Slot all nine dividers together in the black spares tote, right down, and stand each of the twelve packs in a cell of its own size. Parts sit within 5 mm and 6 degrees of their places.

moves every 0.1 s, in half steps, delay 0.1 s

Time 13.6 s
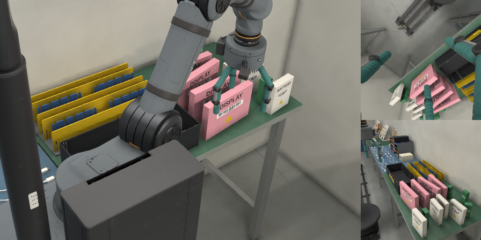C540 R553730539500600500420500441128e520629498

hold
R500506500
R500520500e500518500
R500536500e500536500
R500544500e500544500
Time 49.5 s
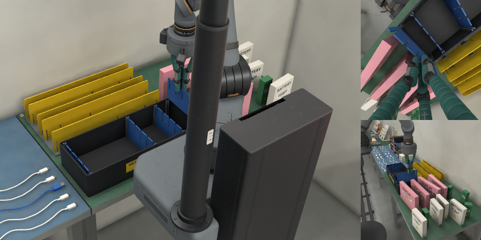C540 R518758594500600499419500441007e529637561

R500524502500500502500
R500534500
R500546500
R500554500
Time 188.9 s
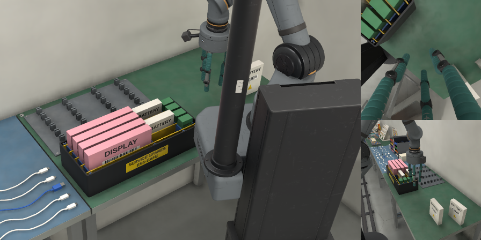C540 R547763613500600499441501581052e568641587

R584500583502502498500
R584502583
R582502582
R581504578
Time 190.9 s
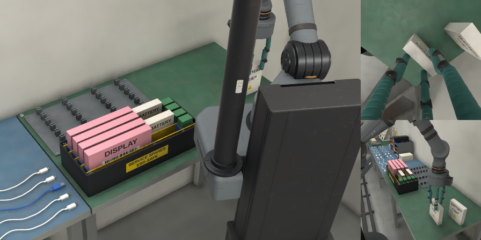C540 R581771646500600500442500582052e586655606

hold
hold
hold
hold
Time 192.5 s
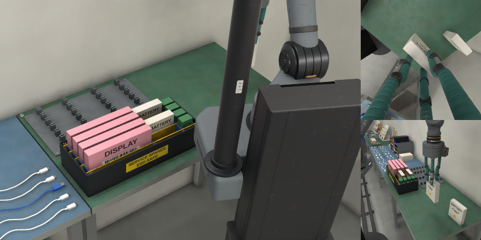C540 R567737635501600501442500581038e582636584

R410472424
R407486422
R407494422
R407498422
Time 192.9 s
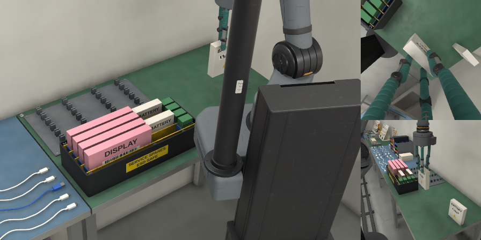C540 R548733619501600501441500581038e575632574

R407500422
R407500422498498502500
R409500422
R408500424
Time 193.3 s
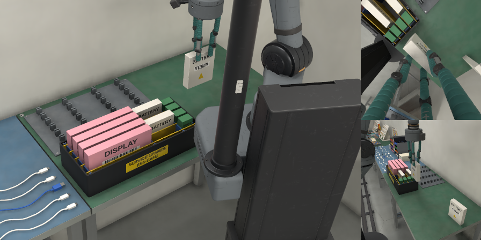C540 R528733602501600500441500581038e566630568

R409502422
R410502424
R414504427
R426506438
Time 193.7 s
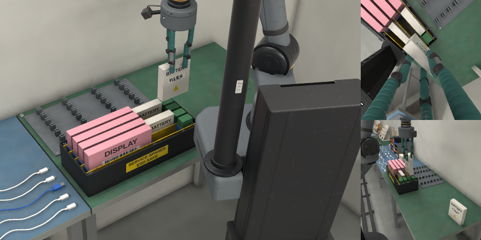C540 R508734586501600500441501581038e554631564

R440508450
R458508466
R475510479
R490506490
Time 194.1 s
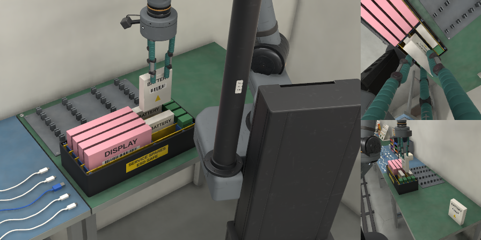C540 R498736578501600500441501581038e546632562

hold
hold
hold
R500506500
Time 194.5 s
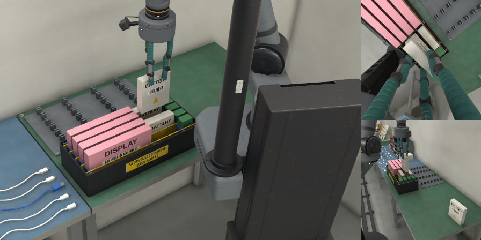C540 R498736578501600500441501581038e546632562

R500514500
R500530500
R500544502e484516511
R500550502
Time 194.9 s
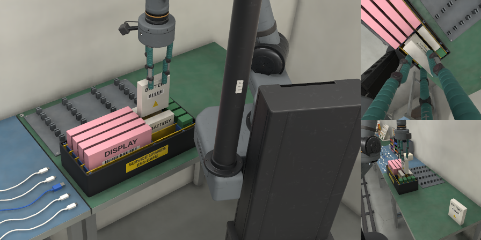C540 R498742578501600500441501580038e543634564

R500546500
R500536500
R500532498
R500538500
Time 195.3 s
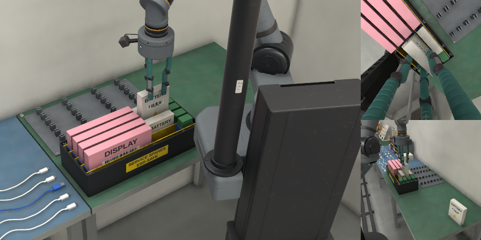C540 R498751578501600500441501581038e539637565

R502548500
R500556500
R500558500
R500546500
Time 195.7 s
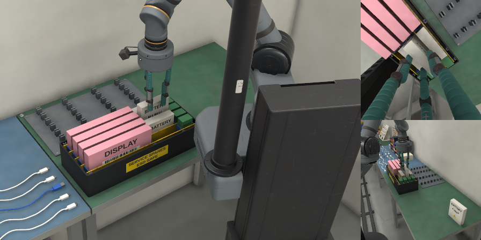C540 R498763578501600500441501581038e532642568

R500530500
hold
R502502500
hold
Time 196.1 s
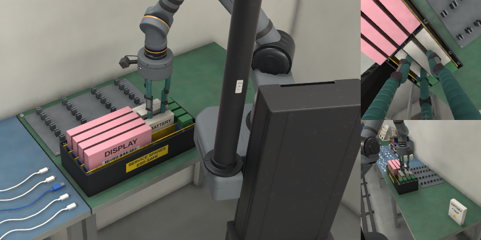C540 R498767578501600500441500581038e530644568

R500500500
R500500500500500500510
hold
hold
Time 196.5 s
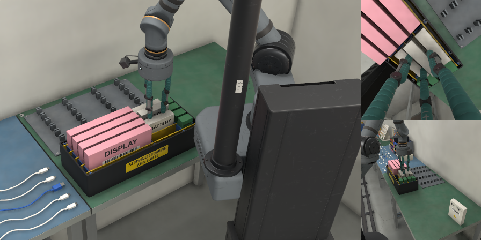C540 R498767578501600500441500581045e530644568

hold
hold
hold
R512488514
R526478533500498500503
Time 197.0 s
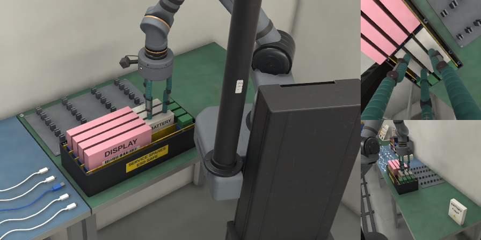C540 R499766579501600500441500581048e531644569

R549480564
R567488588
R577492600500498500500
R577496600
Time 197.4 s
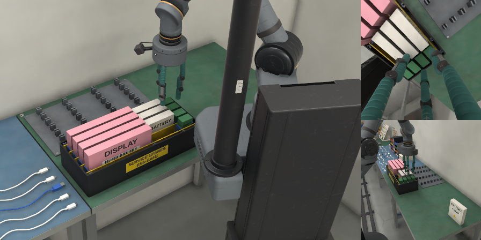C540 R512763596500600499439501580051e542642577

R577498600500498498500
R579500600500496498500
R577500600
R579500600502498500500
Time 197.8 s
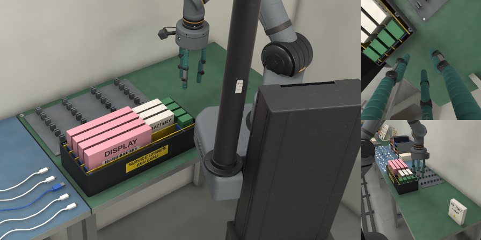C540 R529763617500600499438501578051e554644589

R579500600502496500500
R580500598
R577500600502498498500
R577500600502498498500
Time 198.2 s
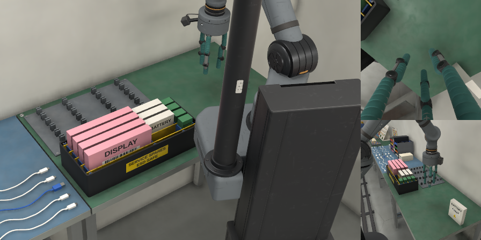C540 R546763638500600499436501577051e565649600

R577500600502496498500
R577500600
R577502600502498500500
R574506595502498500500
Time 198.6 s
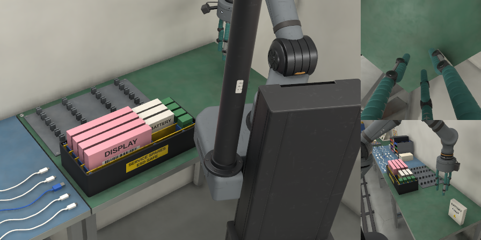C540 R563763660500600498434501576051e574658612

R566508583
R552508571502498498500
R536510549
R521512530
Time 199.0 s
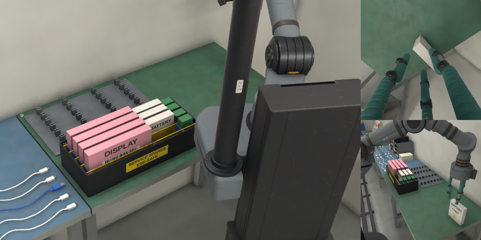C540 R575765674500600498433501575051e579671620

R509508516
hold
hold
R498498500
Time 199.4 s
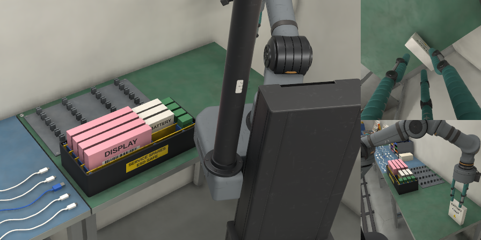C540 R576766676500600499433501575051e579673621

hold
hold
R500514500502500500500
R500528500
